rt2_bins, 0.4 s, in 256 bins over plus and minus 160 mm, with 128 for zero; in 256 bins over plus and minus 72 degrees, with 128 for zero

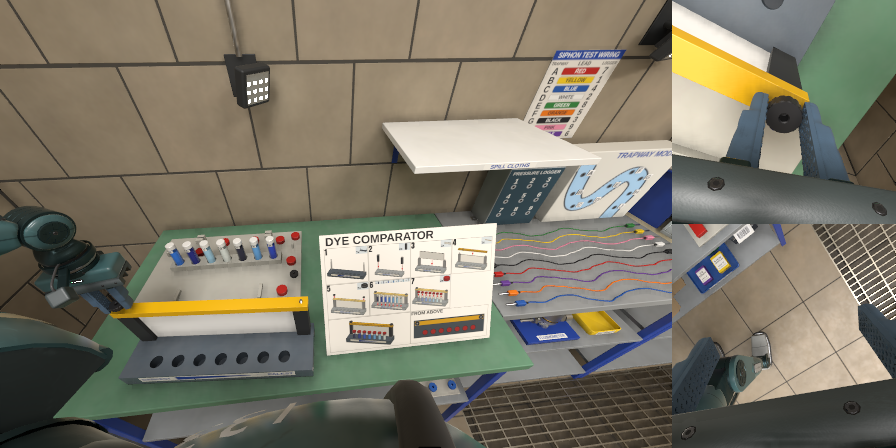R 201 -369 864, 33 1 -94, -2 -100 -1, 110. L 266 535 981, -1 0 -100, -53 85 0, 26. Base. Head 15 40. Camera 111 22 1437, 74 20 -64, 26 -97 0

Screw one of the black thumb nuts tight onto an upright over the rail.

0 128 128 128 128 128 128 0 128 128 128 128 128 127 170 128 128 128 128 128
